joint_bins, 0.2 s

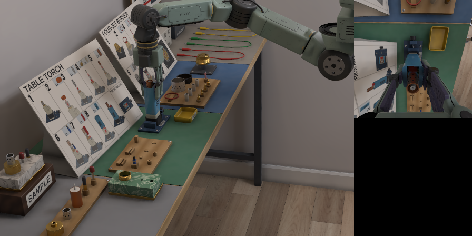R joints 7 114 -94 65 -66 96 144, 771 283 122, 0 0 -100, -100 -7 0, 36. Torso joints 600. Base. Camera 14 1856 877, 35 -82 -44, -93 -37 -6

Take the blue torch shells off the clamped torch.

125 133 130 120 131 135 125 71 128 128 128 128
